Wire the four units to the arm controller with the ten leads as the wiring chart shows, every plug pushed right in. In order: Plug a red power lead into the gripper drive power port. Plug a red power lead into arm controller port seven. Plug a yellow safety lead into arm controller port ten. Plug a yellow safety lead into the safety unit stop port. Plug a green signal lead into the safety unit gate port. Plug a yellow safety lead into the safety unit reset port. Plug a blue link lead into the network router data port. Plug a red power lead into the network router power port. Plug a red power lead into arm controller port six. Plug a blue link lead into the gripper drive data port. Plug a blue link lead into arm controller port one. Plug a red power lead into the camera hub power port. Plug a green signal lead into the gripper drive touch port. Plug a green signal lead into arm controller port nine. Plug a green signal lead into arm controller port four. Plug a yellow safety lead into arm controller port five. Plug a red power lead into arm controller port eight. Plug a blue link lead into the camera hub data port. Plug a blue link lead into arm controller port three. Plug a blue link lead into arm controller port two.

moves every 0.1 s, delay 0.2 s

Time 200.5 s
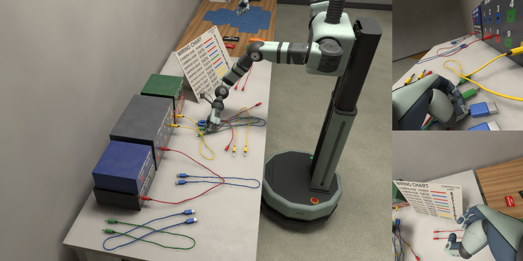C541 R566682710494553415444568547014t514520590i514558591m505537562r492534556e646614707 L511770563451586491482500598000t515471590i516456592m505463558r491466553e569678586

L513495504
L517496506m500500498r500499498
L517495506e503490507
L514492504
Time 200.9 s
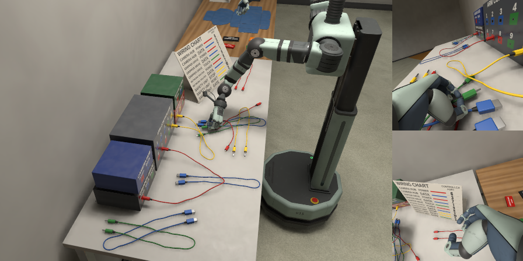C541 R566682710494553415444568547014t514520590i514558591m505537562r492534556e646614707 L515768564450586491482500598000t514470590i516456592m505463556r491466550e569674587

L509485502m500499499r500499498
L504480500
L501477499
L501477499
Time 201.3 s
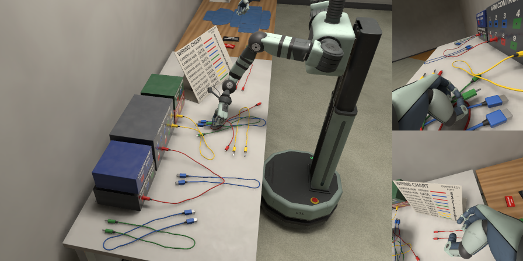C541 R566682710494553415444568547014t514520590i514558591m505537562r492534556e646614707 L520763566450586491482500598000t514470590i516456592m505463554r491465548e570668589

L501481499
L501486499
L501492499
hold
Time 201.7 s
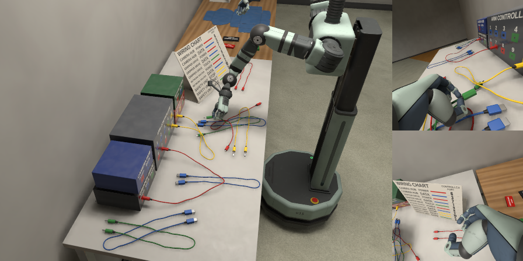C541 R566682710494553415444568547014t514520590i514558591m505537562r492534556e646614707 L520754566450586491482500598000t514470590i516456592m505462554r491464547e571659588

hold
hold
L500494500501501500500
L499487502502501500500
L497477507505503501500
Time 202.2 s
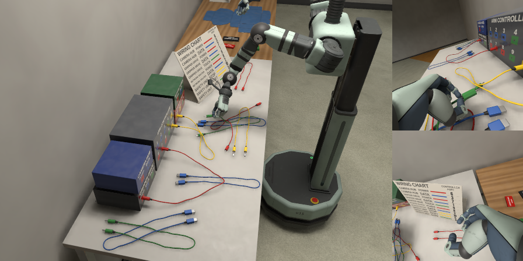C541 R566682710494553415444568547014t514520590i514558591m505537562r492534556e646614707 L520753566450586491482500598000t514470590i516456592m505462554r491464547e571657587

L494469514509505502500
L488469523513507502500t501495498i501505497m500500499
L484476531515508502500
L482486537515509503500
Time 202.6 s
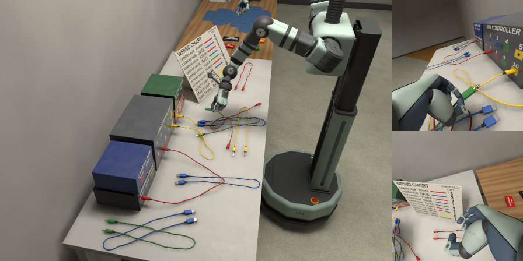C541 R566682710494553415444568547014t514520590i514558591m505537562r492534556e646614707 L518744570449586501487492599000t514470590i516456592m505462554r491464547e573647584

L481496538514508503500
L482507537513508502500
L483517536513508502500
L485527531514507503500t501494498
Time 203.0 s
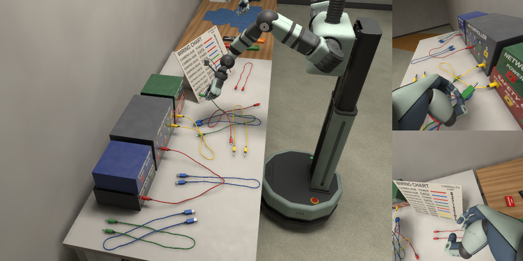C541 R566682710494553415444568547014t514520590i514558591m505537562r492534556e646614707 L510737587447581526500470595000t514470590i516456592m505462553r491464547e575641580

L488534525513507503500t501493497i501506496
L491537517511506502500t501492496i501507496
L492536511508505502500i502508495
L492529506505503501500t501491495i502509495
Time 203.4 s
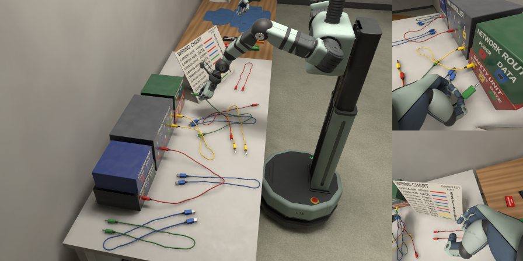C541 R566682710494553415444568547014t514520590i514558591m505537562r492534556e646614707 L503748602449572547512452587000t514470591i516456592m505462553r491464547e570651580

L493521503t501490494i502510494
L494513502501501501500t501492495i502508495r500499499
L497508500t501495497i501505497
L499503499t501496498
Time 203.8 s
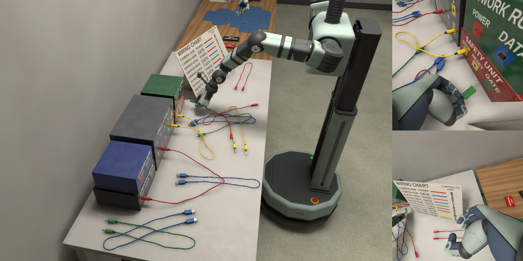C541 R566682710494553415444568547014t514520590i514558591m505537562r492534556e646614707 L499761607450567555517446582000t514470591i516456592m505462553r491464547e568664579

hold
Lt501495498r500501501
hold
hold
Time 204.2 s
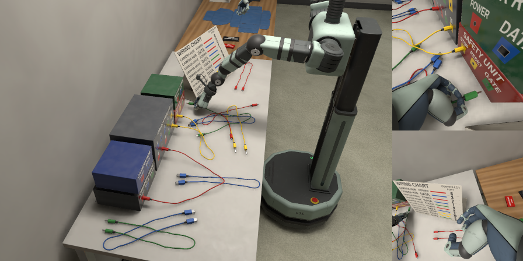C541 R566682710494553415444568547014t514520590i514558591m505537562r492534556e646614707 L498763607450567555518445582000t515470590i516456592m505462553r491463547e567667580

L500499499500498501500
L499499499501497503500
L499499499501496505500
L499498498501494506500
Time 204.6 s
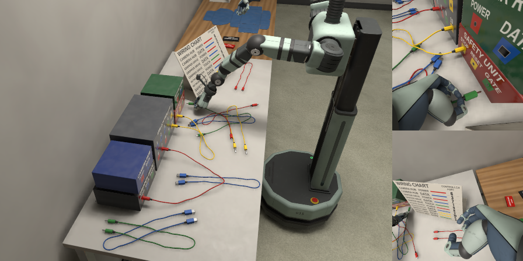C541 R566682710494553415444568547014t514520590i514558591m505537562r492534556e646614707 L497763607449567555517446582000t515470590i516456592m505462553r491464547e567667580

L499498499501495505500
L499498500501496504500
L499499499
hold
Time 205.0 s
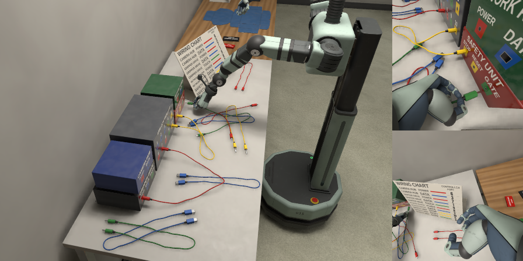C541 R566682710494553415444568547014t514520590i514558591m505537562r492534556e646614707 L496763607441562552516446582000t515470590i516456592m505462553r491464547e568668581

hold
L501499499
hold
L499499500
L496499501
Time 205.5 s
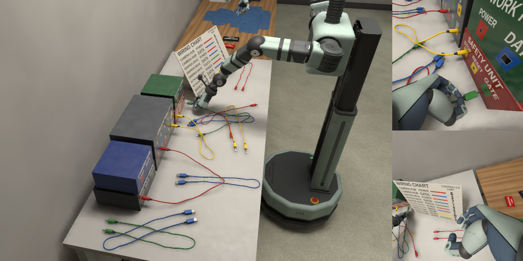C541 R566682710494553415444568547014t514520590i514558591m505537562r492534556e646614707 L496763607439560551515445583000t515470591i516456592m505462553r491464547e568669582

L495499500
L495499500
L495499500
L496499500
